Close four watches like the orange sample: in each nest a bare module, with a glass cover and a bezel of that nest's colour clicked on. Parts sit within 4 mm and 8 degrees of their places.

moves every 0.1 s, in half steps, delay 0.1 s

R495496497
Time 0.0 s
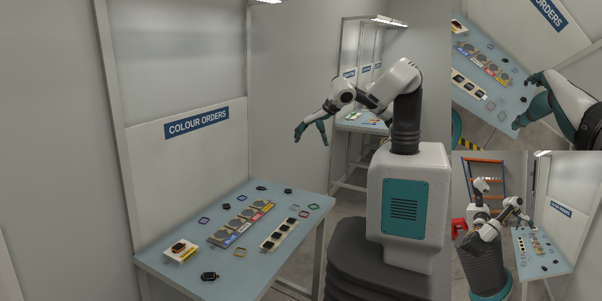C519 R583593535500600500414500550096t515488623i521606624m504606625r487607622l472604602e674576541

R496490495e499502503
R496480495e505482496
R496466495e511456490
R496454495e515438487
R496444495e518422484
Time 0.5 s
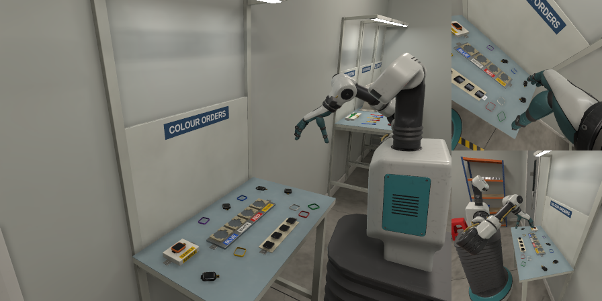C519 R583589535500600500414500550096t515488623i521606624m504606625r487607622l472604602e675571540

R496438495e520406477
R495434497e518402473
R493440498e511422482
R493448498e504444494
R495450497e504450499
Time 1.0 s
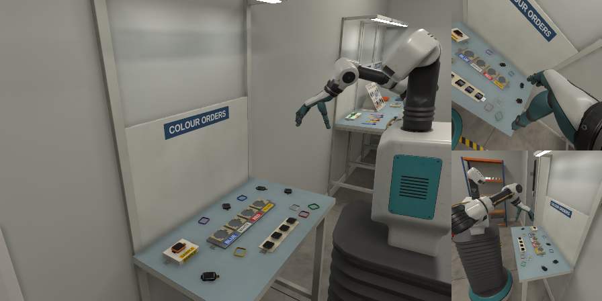C519 R583574535500600500414500550096t515488623i521606624m504606625r487607622l472604602e680546533

R495450497e504452499
R495452497e502454499
R495454497e501458502
R495454497e501458502
R495454497e501458502
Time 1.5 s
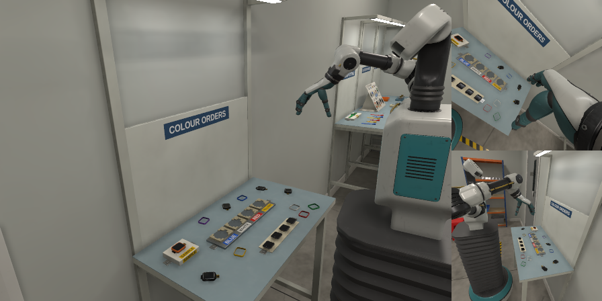C519 R583564535500600500414500550096t515488623i521606624m504606625r487607622l472604602e681530531

R495456497e499464504
R494454500e501462504
R494456500e500466506
R495466497e498480513
R495478497e499496515
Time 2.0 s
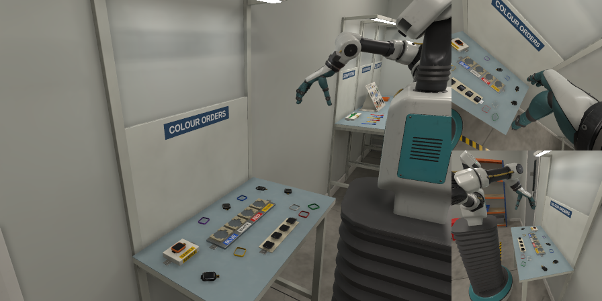C519 R583552535500600500414500550096t515488623i521606624m504606625r487607622l472604602e681517530

Re497508511
hold
R497496497
hold
hold
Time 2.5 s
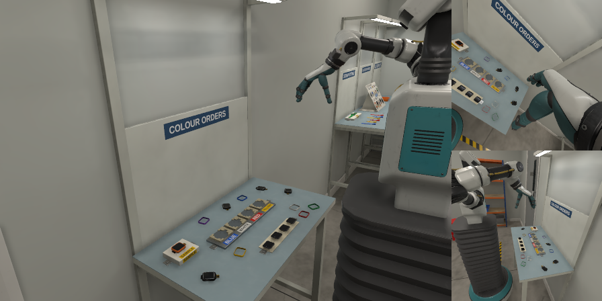C519 R583551535500600500414500550096t515488623i521606624m504606625r487607622l472604602e681515532

hold
R495496497
R492496496498500501500
R489498491495502504500
R485498486490504508500
R480498479484506509500
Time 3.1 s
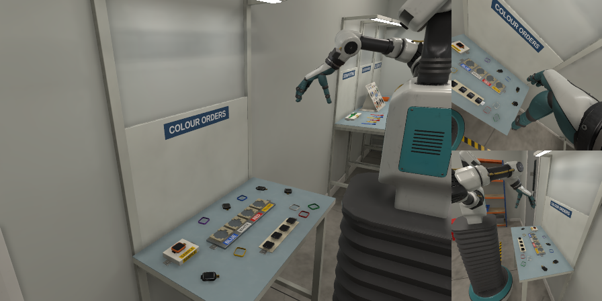C519 R582551534498600497414500551096t515488623i521606624m504606625r487607622l472604602e681515532

R475498477480506511500
R472498472477508512500
R468498468472510516500
R465496465466512518500
R464492461462514519500
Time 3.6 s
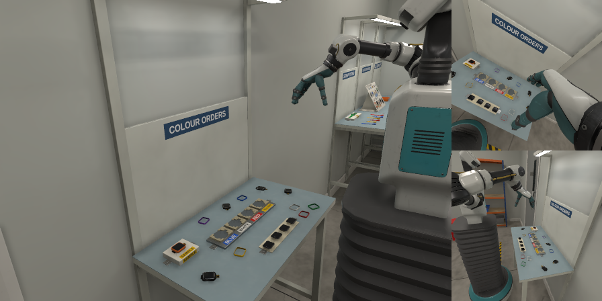C519 R576552527486597478418501557096t515488623i521606624m504606625r487607622l472604602e680518534

R461488458458516518500
R460486456451516518500
R458482455447518518500
R458478457441520518500
R459472459436522517500
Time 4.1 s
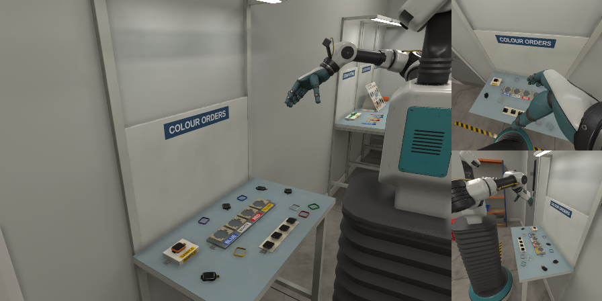C519 R566548516467577445426515565096t515488623i521606624m504606625r487607622l472604602e678523537

R460468463432524516500
R461464466425524514500
R461458473420526514500
R462456481415526511500
R465454490410526507500
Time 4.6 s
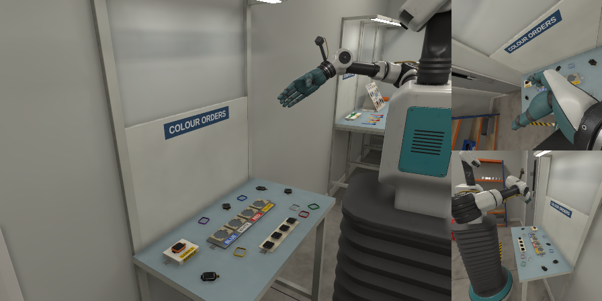C519 R557538507445526421436547560096t515488623i521606624m504606625r487607622l472604602e675533541

R466454501406526504500
R470456510402526503500
R472460522397524501500
R473466534392522500500
R475476546391522496500
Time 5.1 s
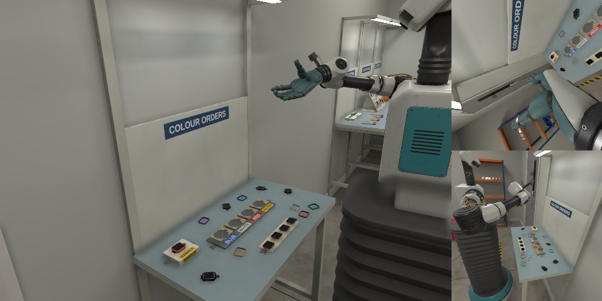C519 R550525511429462441444581516096t515488623i521606624m504606625r487607622l472604602e673545543

R480486553389520497500
R482496559387518495500
R484510566382518495500
R487522570382516495500
R490536571380514495500
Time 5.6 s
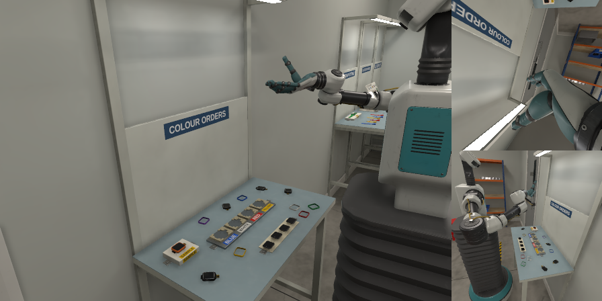C519 R546524529421439509444564447096t515488623i521606624m504606625r487607622l472604602e671558542

R491548568380514495500
R494562565381514497500
R499570559384514499500e500556481
R501580552384514501500e501550478
R502586546385516502500e505546477
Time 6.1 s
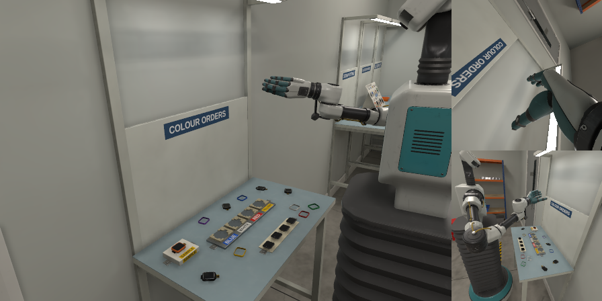C519 R546541548425483564437492423096t515488623i521606624m504606625r487607622l472604602e671573538

R506594538387518504500e504550473
R508598531387518504500e506548473
R509598520392520504500e505542471
R512598511396522505500e507540470
R515602508402524503500
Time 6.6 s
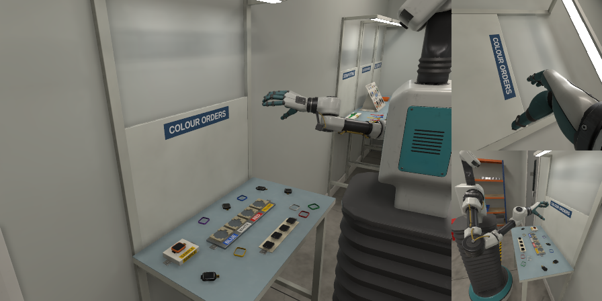C519 R549568557435546560429434474096t515488623i521606624m504606625r487607622l472604602e672584532

R520614523430528492500
R528640541460526473500
R535656543476520459500
R542644532475520462500
R547618520468530473500
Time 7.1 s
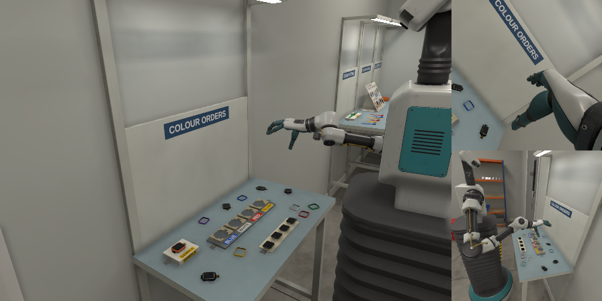C519 R557603564457580542419446521096t515488623i521606624m504606625r487607622l472604602e673597522

R549598509464538480500
R549588501463542483500
R547578495466540486500
R546570491468536487500
R542564488473534488500
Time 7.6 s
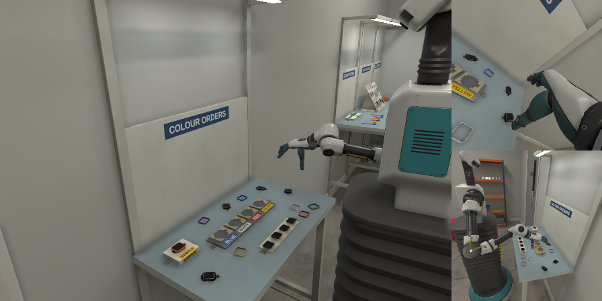C519 R571627565482595525425470559096t515488623i521606624m504606625r487607622l472604602e671606513

R539558485475532487500
R534552482477528489500
R530542482480524490500
R528536482484520490500
R522530484487518492500
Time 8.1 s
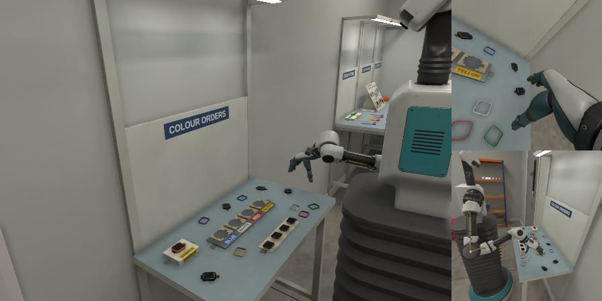C519 R581641561495600507441491580096t515488623i521606624m504606625r487607622l472604602e670611506

R517524488489514493500
R511516490492510496500
R508508491495506497500
hold
hold
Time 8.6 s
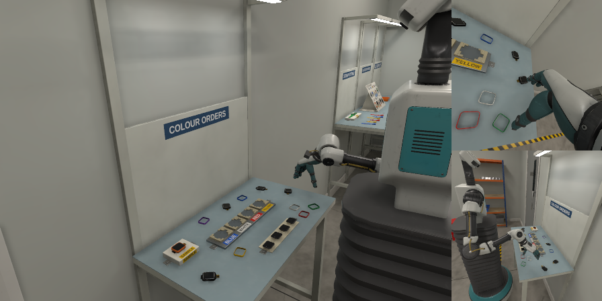C519 R585647558500600500449500586096t515488623i521606624m504606625r487607622l472604602e670613503

R497498499
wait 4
R497496499
R497494497
hold
hold
R497498499
hold
hold
B500499506
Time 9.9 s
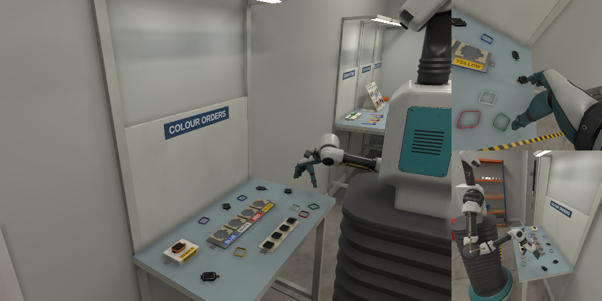C519 R585646558500600500449500586096t515488623i521606624m504606625r487607622l472604602e669613503

B499498518
B499497531
B499495543
B498493554
B498492563
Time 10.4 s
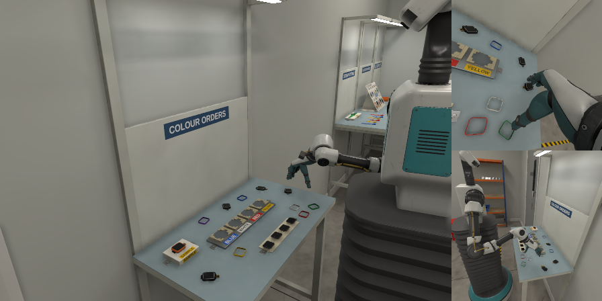C519 R577646556500600500443500582096t515488623i521606624m504606625r487607622l472604602e664613508

B498492570
B498491575
B497491576
B498492574
B498492571
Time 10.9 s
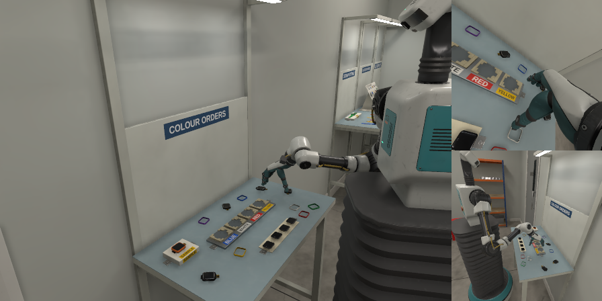C519 R546646544500600500422500563096t515488623i521606624m504606625r487607622l472604602e644613521

B498492565
B498493556
B499495546
B499496535
B499498521
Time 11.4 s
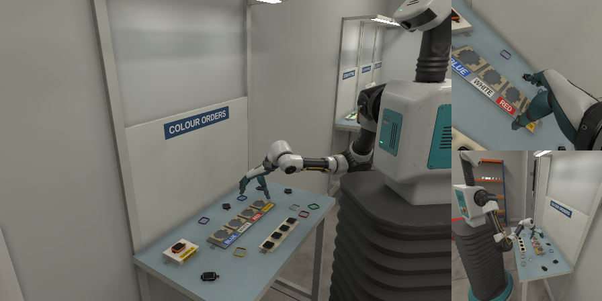C519 R525646529500600500411500545096t515488623i521606624m504606625r487607622l472604602e625613528

B499499508
hold
hold
hold
hold
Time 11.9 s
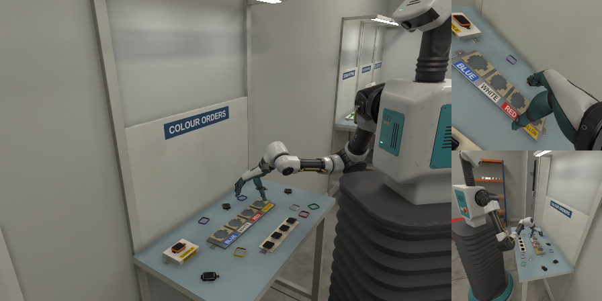C519 R521646524500600500408500540096t515488623i521606624m504606625r487607622l472604602e622613528

hold
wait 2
Ri499500500m500491500r500498500
Ri497500500m500470494r500475500l501490505
Ri495500500m501447474r501445484l504460505
Ri495500500m502448453r502440459l507437484
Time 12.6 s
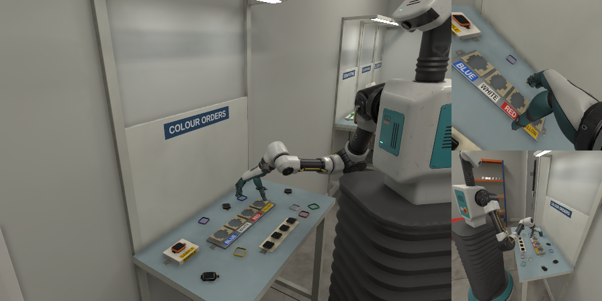C519 R521646525500600500408500540096t515488623i520606624m504595625r487601622l472603603e622613528

Rm502468456r502460446l506447458
Rl503474456
Rr501498482l501496471
hold
Rr500500498
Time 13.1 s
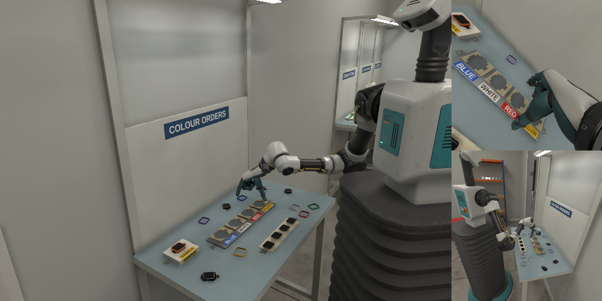C519 R521646525500600500408500540071t515488623i515605624m506544575r490540568l479539564e622613528

R500498500500502500500t500505502i500490502r500500499l500500498
R504500511500508500500t500512501i500483498
R507504527502518499500t500512501i500484497
R513508551502532499500t500512500i500487489
R519512570500544500500i501489484
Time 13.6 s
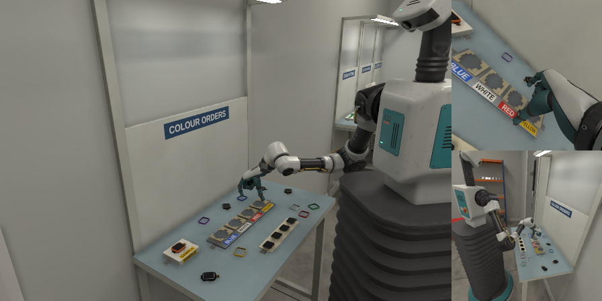C519 R522647529500600500412500548051t515499626i515588622m506544575r490540566l478539560e622612530

R525516587500554500500t500503498i500496493
R526518599500560500500t500506494i500497493
R528520604502564499500t501511486i500499497
R529520606502566499500t501511487i500499500
R529520606502568499500t501514497i502491497m500500498r500500499l501501499
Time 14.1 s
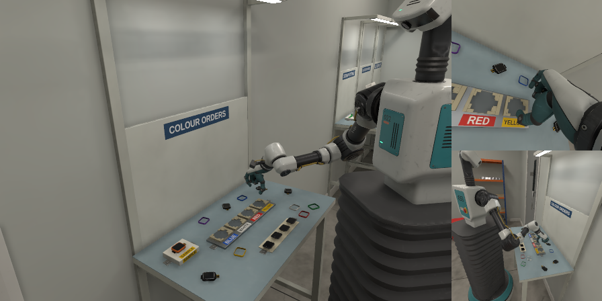C519 R528652552500600500445500584033t516512616i516579608m506544575r490540566l478539560e623602541

R529518606500568500500t499496502i500499499m500500499r500501500
R528518604500566500500t499499495r500500501
R528518604502566499500t499497493m500500501r500500501
R527520601502564499500l500499501
R527522594502560499500t500500497
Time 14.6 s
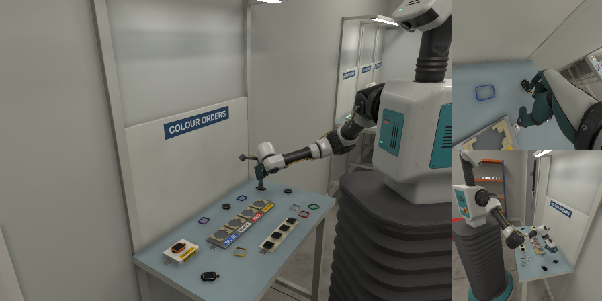C519 R535658580500600500500500600030t516516609i516577607m506543574r490540566l479540559e617597546

R525526580502552499500
R518532559500538500500t500500499
R509536535500524500500
R504534513
R503520501502502499500
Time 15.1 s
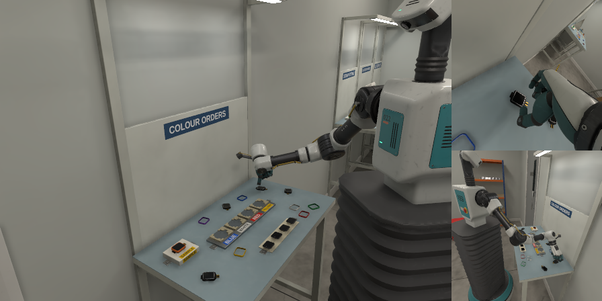C519 R540665596500600499534501594030t516516607i516578607m506544574r490540566l479539560e606601541

R501506497502500499500
hold
hold
hold
R499508498
R502520499
